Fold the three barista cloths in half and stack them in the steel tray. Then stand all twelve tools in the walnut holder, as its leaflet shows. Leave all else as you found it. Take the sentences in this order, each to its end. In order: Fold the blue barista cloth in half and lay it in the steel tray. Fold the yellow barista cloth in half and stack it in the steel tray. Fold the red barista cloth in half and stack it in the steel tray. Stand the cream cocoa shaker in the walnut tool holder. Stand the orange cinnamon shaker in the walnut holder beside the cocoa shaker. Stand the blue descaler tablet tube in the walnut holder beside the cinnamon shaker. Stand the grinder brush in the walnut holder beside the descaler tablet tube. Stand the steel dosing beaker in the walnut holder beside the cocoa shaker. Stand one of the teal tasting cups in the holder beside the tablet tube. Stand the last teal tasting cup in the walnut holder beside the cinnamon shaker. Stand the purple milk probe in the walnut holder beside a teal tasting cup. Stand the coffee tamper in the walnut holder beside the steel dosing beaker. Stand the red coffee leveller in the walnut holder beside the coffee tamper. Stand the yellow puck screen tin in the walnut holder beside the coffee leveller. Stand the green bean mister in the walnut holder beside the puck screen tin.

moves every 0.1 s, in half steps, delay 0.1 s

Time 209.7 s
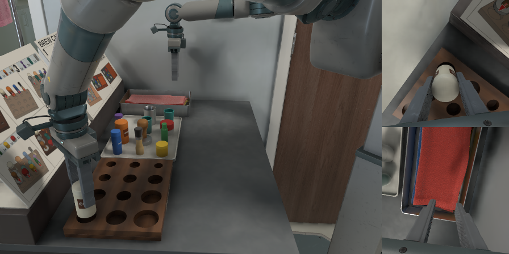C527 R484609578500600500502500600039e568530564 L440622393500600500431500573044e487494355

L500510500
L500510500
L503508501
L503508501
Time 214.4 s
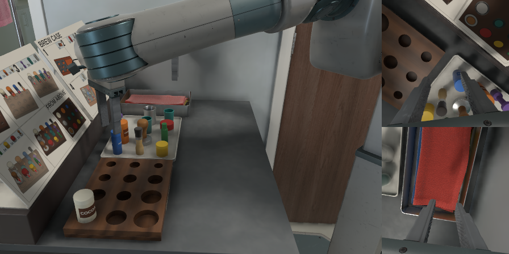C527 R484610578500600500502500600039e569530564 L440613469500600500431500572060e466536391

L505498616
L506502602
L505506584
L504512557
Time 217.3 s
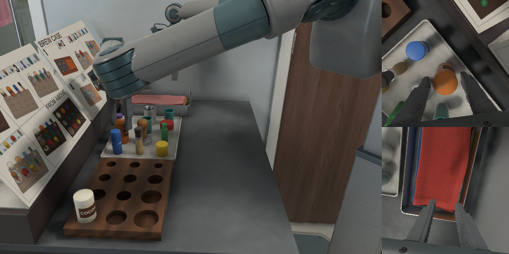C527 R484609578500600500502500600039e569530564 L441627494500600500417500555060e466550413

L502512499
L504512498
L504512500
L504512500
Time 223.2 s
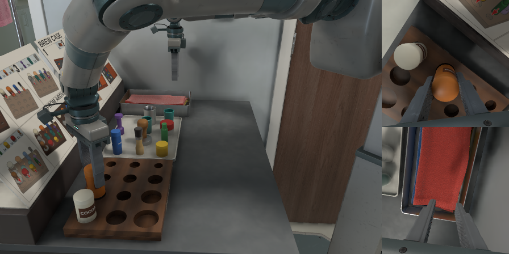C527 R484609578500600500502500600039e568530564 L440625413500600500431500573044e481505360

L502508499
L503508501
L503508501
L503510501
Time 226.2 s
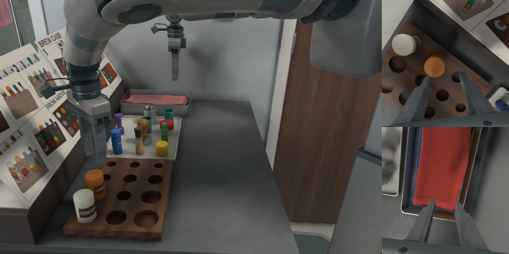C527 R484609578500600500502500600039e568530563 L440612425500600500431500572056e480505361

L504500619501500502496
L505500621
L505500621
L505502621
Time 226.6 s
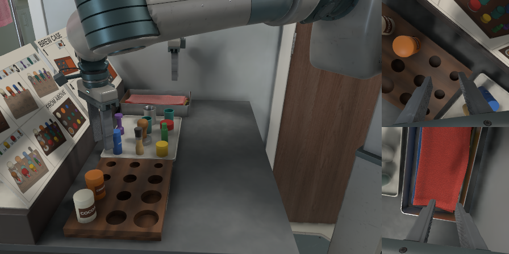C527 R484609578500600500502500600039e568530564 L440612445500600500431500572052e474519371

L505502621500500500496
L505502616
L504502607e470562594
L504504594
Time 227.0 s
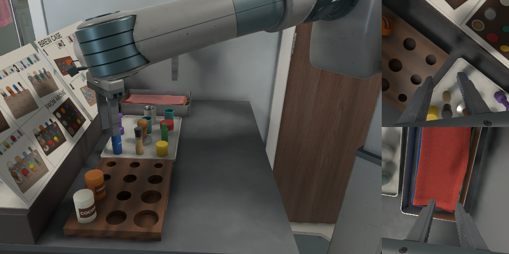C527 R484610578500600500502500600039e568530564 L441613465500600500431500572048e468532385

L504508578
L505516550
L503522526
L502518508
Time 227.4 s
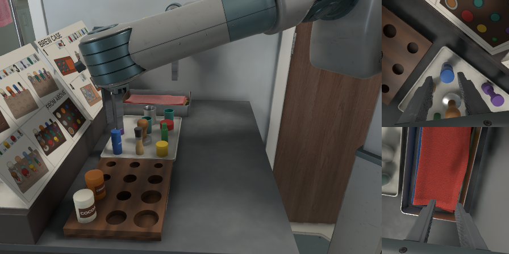C527 R484610578500600500502500600039e569530564 L440616475500600500431500572048e466538394

L504510503
hold
hold
hold
L502500499
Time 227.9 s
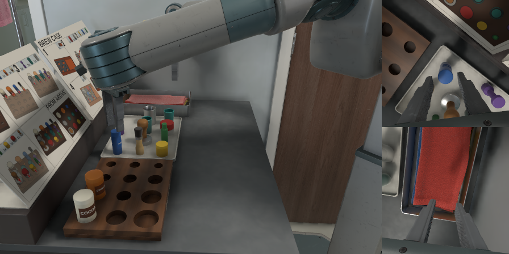C527 R484609578500600500502500600039e569530564 L441617476500600500431500572048e466538395

L502504499
L502508499
L502510499
L502512499500502500500
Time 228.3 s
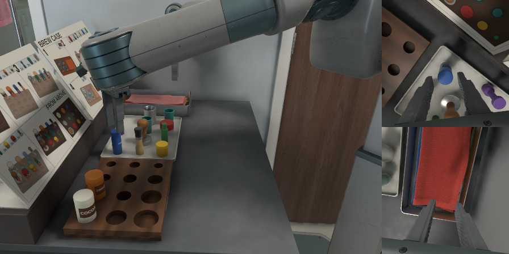C527 R484609578500600500502500600039e569530564 L440619476500600500431500572048e466539395

L502512499
L502512499
L502512499
L503512501
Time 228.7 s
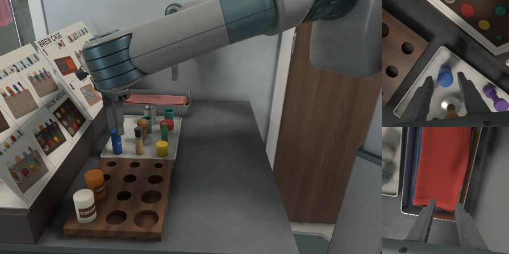C527 R484610578500600500502500600039e568530564 L440621475500600500432500573048e466540395

L503512501
L504512500
L504512498
L504512498
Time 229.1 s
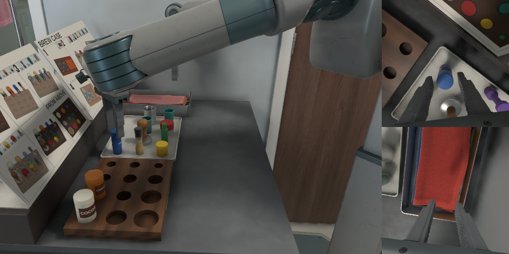C527 R484610578500600500502500600039e568530564 L440624475500600500432500573048e466541395

L502512499
L503512501
L503512501
L503512501
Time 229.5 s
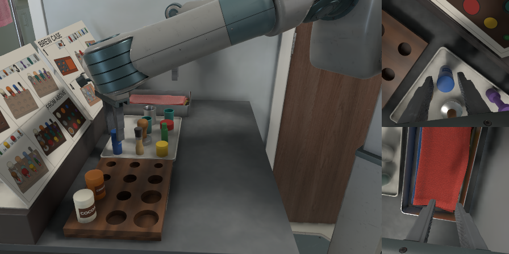C527 R484609578500600500502500600039e569530564 L440626475500600500432500573048e467542396

L503512501
L502512499
L502512499
L502512499
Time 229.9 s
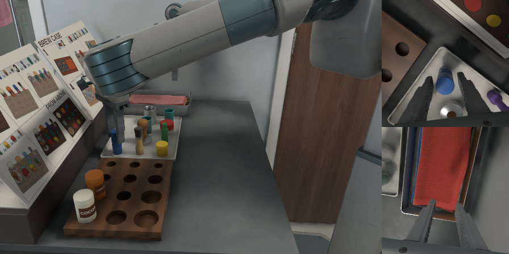C527 R484609578500600500502500600039e569530564 L440629475500600500432500573048e467543396

L502512499
L503512501
hold
L504502500
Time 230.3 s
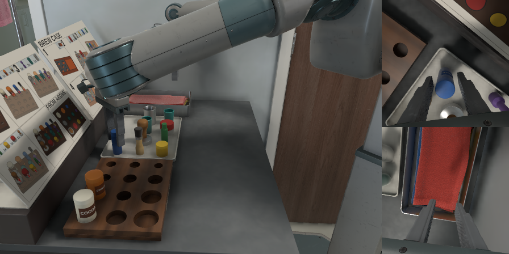C527 R484610578500600500502500600039e569530564 L440631476500600500432500573048e467544397

hold
L504498498
hold
hold
L502498499500500500495
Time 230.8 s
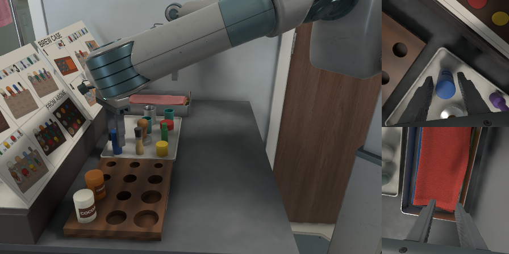C527 R484609578500600500502500600039e569530564 L440632475500600500432500573048e467544397

hold
L503496501500500500495
L503496501
L503496501500500500495
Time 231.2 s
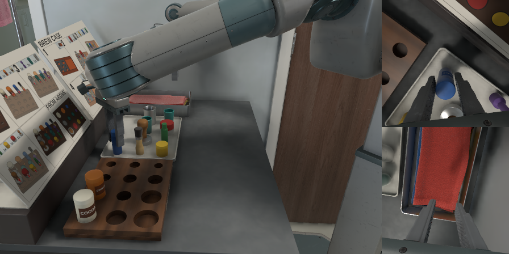C527 R484609578500600500502500600039e568530564 L440632475500600500432500573038e467544397

hold
L503498501500500500495
hold
L502498499500500500495
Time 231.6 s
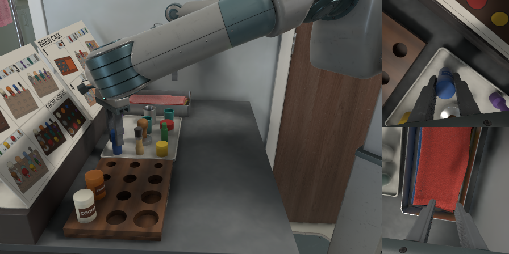C527 R484609578500600500502500600039e568530564 L440632476500600500432500573030e467544397

hold
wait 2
L502482499
L502464499
L504436498501498502500
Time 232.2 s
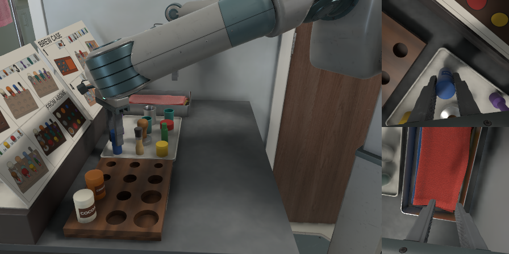C527 R484610578500600500502500600039e568530564 L440630475500600500432500573030e467543396

L504422491
L506426460498498501500
L503444427
L504466400
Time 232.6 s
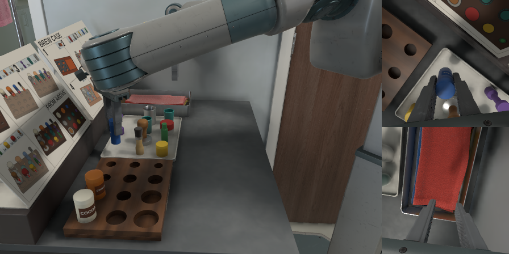C527 R484610578500600500502500600039e569530564 L440618468499600500431500572030e467537390

L503484386
L505494381
L502496380
L503496386
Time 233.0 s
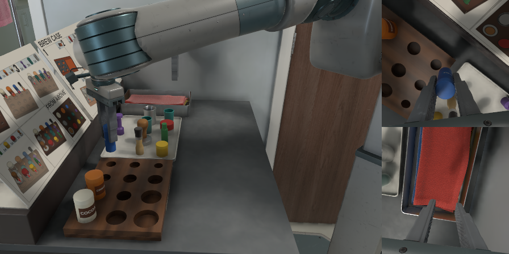C527 R484609577500600500502500600039e568530564 L441617451499600499431500572030e472525375

L503496393
L504504409
L504512425
L503522452
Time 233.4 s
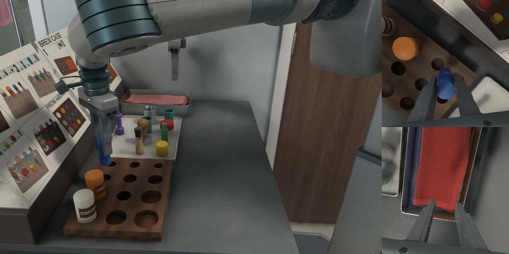C527 R484609578500600500503500600039e568530564 L441618435500600500431500572030e476514366

L501524477
L503520494
hold
hold
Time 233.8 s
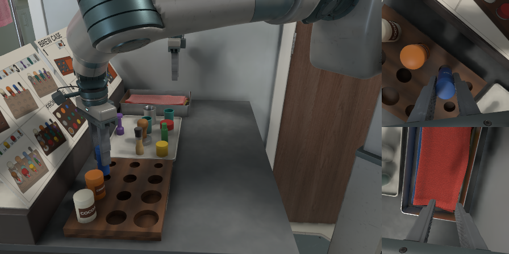C527 R484610578500600500502500600039e568530564 L441622432500600499431500572030e477514366

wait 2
L502498499
L502504499
L502508499
L502510499
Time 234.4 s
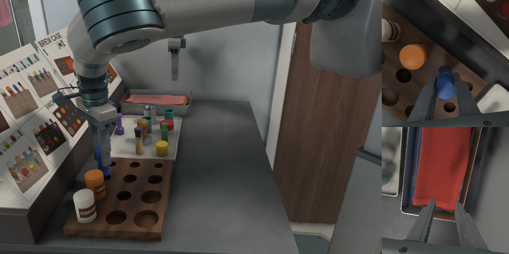C527 R484609578500600500502500600039e568530564 L441622432500600499431500572030e477514366

L502510499
L502510499
L502510499
L502508499
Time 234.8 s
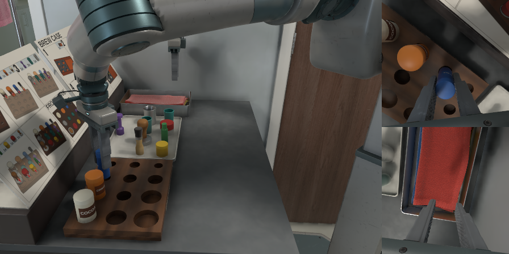C527 R484609578500600500502500600039e568530564 L441625432500600499431500572030e476516366

L502508499
L504508498
L504510500
L504510500
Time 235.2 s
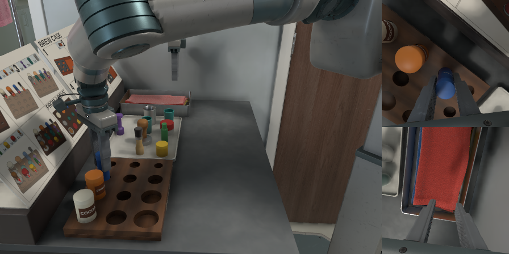C527 R484609578500600500502500600039e568530564 L441626432500600499431500572030e476517367

L503510501
L503508501
L502508499
L502508499
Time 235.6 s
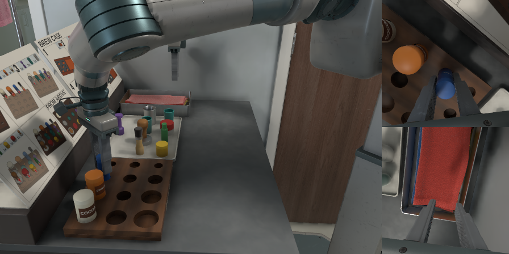C527 R484609578500600500502500600039e568530564 L441628432500600499431500572030e476518367

L502508499
L503496501
hold
hold
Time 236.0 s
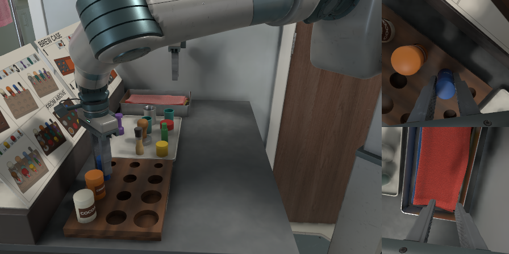C527 R484609578500600500502500600039e568530563 L441629432500600499431500572030e476518367

L502496499
hold
hold
L504498498500500500515
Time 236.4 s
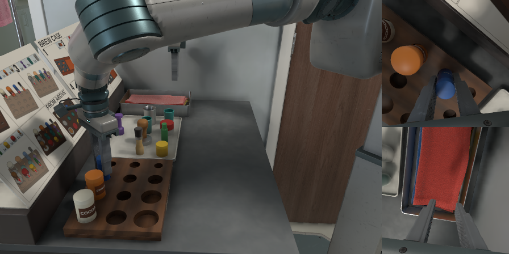C527 R484610578500600500502500600039e568530564 L441629432500600499431500572030e476518367

hold
L502498499
hold
hold
hold
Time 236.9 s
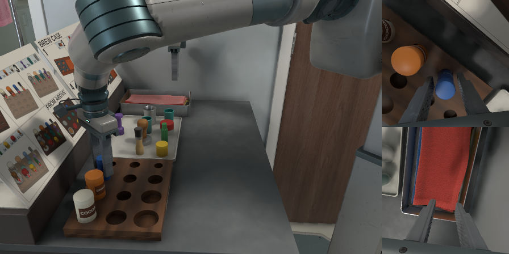C527 R484609578500600500502500600039e568530564 L441629432500600499431500572045e476518367

L503482501
L503462501
L503436501501500502500
L507418505
L518420529
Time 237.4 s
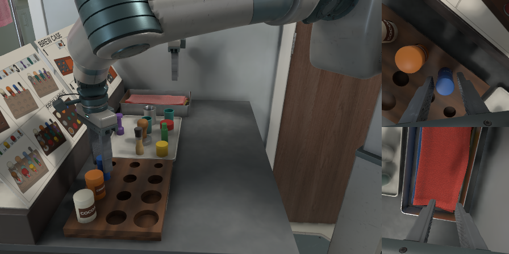C527 R484610578500600500502500600039e568530564 L441623432500600500431500572045e477513365

L529434557502500499500
L541460587
L547482602500500500497
L550496612500500500500
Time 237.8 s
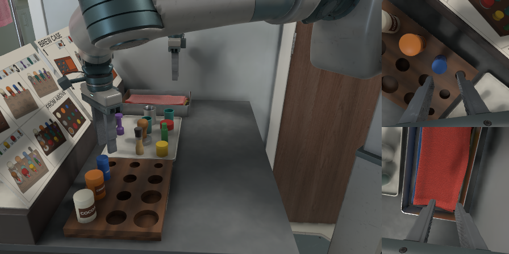C527 R484609578500600500502500600039e568530563 L445613442500600500431499572045e475517368

L553502612
L551502609
L549502601
L542502589
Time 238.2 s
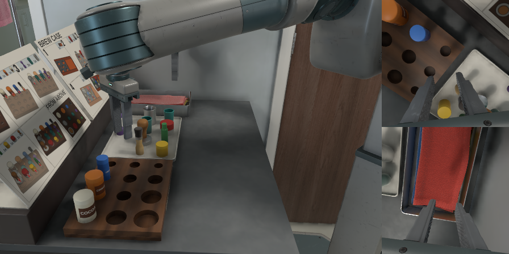C527 R484610578500600500502500600039e568530564 L453613460500600500431500572042e470530380

L534502575
L527502558
L520502541
L515502524
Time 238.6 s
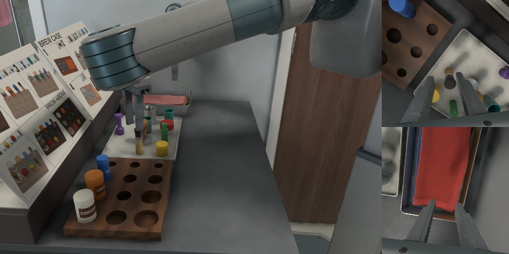C527 R484610578500600500502500600039e568530564 L458614472500600500431500572042e468538389

hold
hold
hold
hold
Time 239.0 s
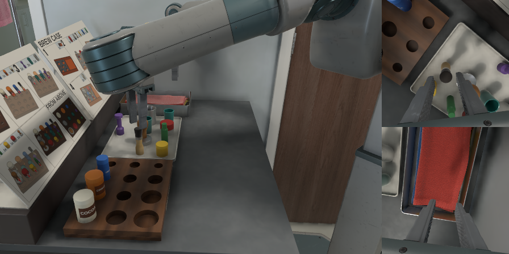C527 R484609578500600500502500600039e568530564 L459614475500600500431500572042e468539390

L502502499
L502508499
L500512500500502500500
L501512502
L503512501
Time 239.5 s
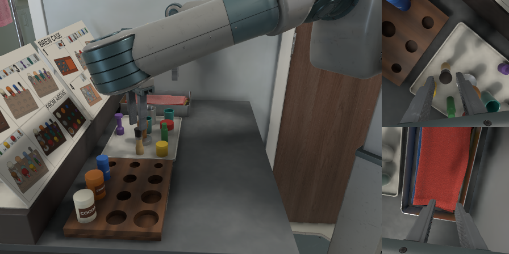C527 R484609578500600500502500600039e568530564 L459616475500600500431500573042e468540390

L503512501
L504512498
L502512499
L502512499
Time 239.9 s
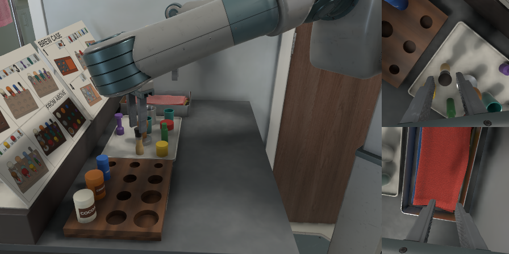C527 R484609578500600500502500600039e568530564 L459619475500600500432500573042e468541390

L503512501
L503512501
L503512501500500500500
L502512499
